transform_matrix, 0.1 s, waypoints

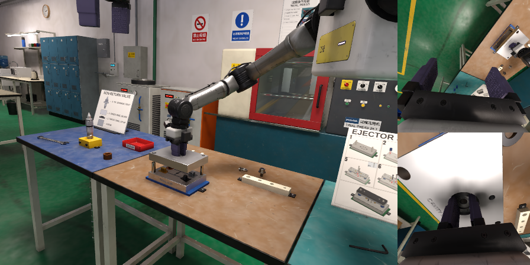R 499 -258 124, 0 -1 -100, -57 -82 1, 22. L 567 133 521, 4 -4 -100, -8 -100 4, 94. Base. Camera 289 629 439, 15 -96 -24, -98 -16 6
right matrix: 0.824 -0.567 -0.001 0.499 -0.567 -0.823 -0.010 -0.258 0.005 0.008 -1.000 0.124; gripper: 0.022
left matrix: 0.996 -0.082 0.038 0.567 -0.080 -0.996 -0.044 0.133 0.042 0.041 -0.998 0.521; gripper: 0.094
base: 0.000 0.000 0.000

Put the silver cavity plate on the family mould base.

right matrix: 0.826 -0.564 0.002 0.501 -0.564 -0.826 -0.008 -0.260 0.006 0.006 -1.000 0.131; gripper: 0.036
left matrix: 0.996 -0.082 0.039 0.568 -0.080 -0.996 -0.045 0.133 0.043 0.042 -0.998 0.521
